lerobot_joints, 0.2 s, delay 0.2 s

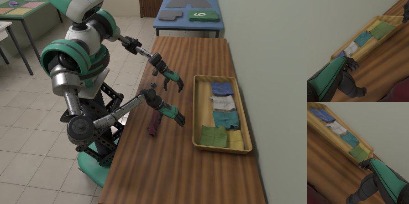R joints 43 55 -59 117 30 -68 56, 476 -166 894, 1 1 -100, 100 8 1, 96, tips 16 -12 123, 21 106 124, 4 107 125, -12 107 121, -28 105 102. L joints 34 38 -50 117 18 -81 54, 464 101 894, 1 0 -100, -100 5 -1, 65, tips 15 -7 124, 21 -87 125, 4 -87 125, -13 -88 122, -28 -90 109. Torso joints 312. Base. Camera 527 -904 1680, -14 74 -66, 99 15 -3
{"right_j1.pos": 43.0, "right_j2.pos": 54.6, "right_j3.pos": -59.2, "right_j4.pos": 117.4, "right_j5.pos": 29.8, "right_j6.pos": -67.6, "right_j7.pos": 56.3, "right_grip.pos": 100, "right_thumb_x.pos": 15.5, "right_thumb_y.pos": -12.1, "right_thumb_z.pos": 122.6, "right_index_x.pos": 21.0, "right_index_y.pos": 105.9, "right_index_z.pos": 124.1, "right_middle_x.pos": 3.5, "right_middle_y.pos": 106.6, "right_middle_z.pos": 124.8, "right_ring_x.pos": -12.5, "right_ring_y.pos": 106.8, "right_ring_z.pos": 121.5, "right_little_x.pos": -27.9, "right_little_y.pos": 104.5, "right_little_z.pos": 102.1, "left_j1.pos": 33.6, "left_j2.pos": 37.8, "left_j3.pos": -50.5, "left_j4.pos": 117.1, "left_j5.pos": 17.6, "left_j6.pos": -81.0, "left_j7.pos": 53.7, "left_grip.pos": 68, "left_thumb_x.pos": 14.7, "left_thumb_y.pos": -6.9, "left_thumb_z.pos": 124.3, "left_index_x.pos": 21.4, "left_index_y.pos": -86.8, "left_index_z.pos": 125.4, "left_middle_x.pos": 3.5, "left_middle_y.pos": -87.2, "left_middle_z.pos": 125.4, "left_ring_x.pos": -12.7, "left_ring_y.pos": -87.8, "left_ring_z.pos": 121.6, "left_little_x.pos": -27.6, "left_little_y.pos": -89.9, "left_little_z.pos": 109.0, "t1.pos": 311.6, "forward.pos": 0.0, "left.pos": 0.0, "turn_left.pos": 0.0}

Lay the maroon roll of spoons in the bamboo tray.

{"right_j1.pos": 31.3, "right_j2.pos": 49.5, "right_j3.pos": -43.4, "right_j4.pos": 120.2, "right_j5.pos": 26.1, "right_j6.pos": -73.0, "right_j7.pos": 48.7, "right_grip.pos": 100, "right_thumb_x.pos": 15.5, "right_thumb_y.pos": -11.7, "right_thumb_z.pos": 123.1, "right_index_x.pos": 21.1, "right_index_y.pos": 106.0, "right_index_z.pos": 124.2, "right_middle_x.pos": 3.6, "right_middle_y.pos": 106.8, "right_middle_z.pos": 124.8, "right_ring_x.pos": -12.4, "right_ring_y.pos": 106.2, "right_ring_z.pos": 121.7, "right_little_x.pos": -27.9, "right_little_y.pos": 104.1, "right_little_z.pos": 102.7, "left_j1.pos": 25.3, "left_j2.pos": 30.8, "left_j3.pos": -39.4, "left_j4.pos": 119.9, "left_j5.pos": 11.6, "left_j6.pos": -85.1, "left_j7.pos": 44.6, "left_grip.pos": 68, "left_thumb_x.pos": 14.8, "left_thumb_y.pos": -7.5, "left_thumb_z.pos": 124.3, "left_index_x.pos": 21.4, "left_index_y.pos": -87.0, "left_index_z.pos": 125.3, "left_middle_x.pos": 3.6, "left_middle_y.pos": -86.5, "left_middle_z.pos": 125.4, "left_ring_x.pos": -12.6, "left_ring_y.pos": -88.0, "left_ring_z.pos": 121.7, "left_little_x.pos": -27.3, "left_little_y.pos": -89.3, "left_little_z.pos": 109.5, "t1.pos": 272.7, "forward.pos": 0.2, "left.pos": 0.2, "turn_left.pos": 0.0}
